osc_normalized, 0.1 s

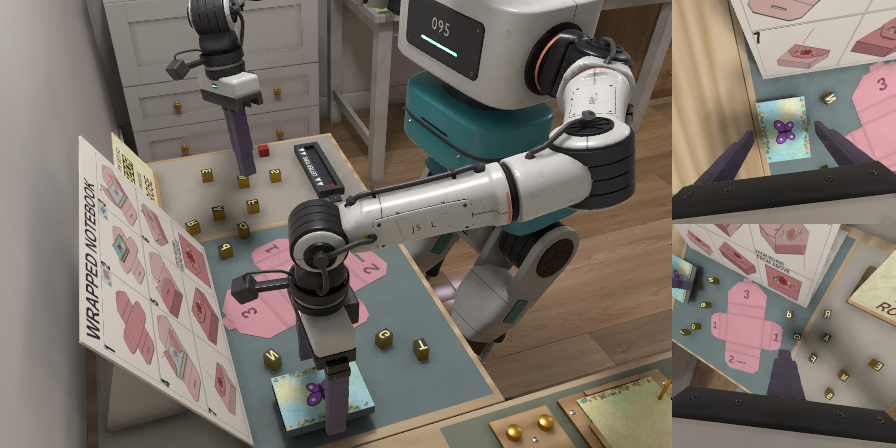R 492 -60 146, -4 23 -97, 15 -96 -24, 0. L 561 346 56, 0 0 -100, -18 -98 0, 112. Base. Camera 787 789 721, -38 -69 -62, -88 48 0

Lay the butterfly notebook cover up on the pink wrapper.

[0.000, 0.000, 0.000, 0.000, 0.000, 0.000, 1.00, -0.001, 0.001, -0.027, 0.000, 0.000, 0.000, -0.75, 0.000, 0.000, 0.000]
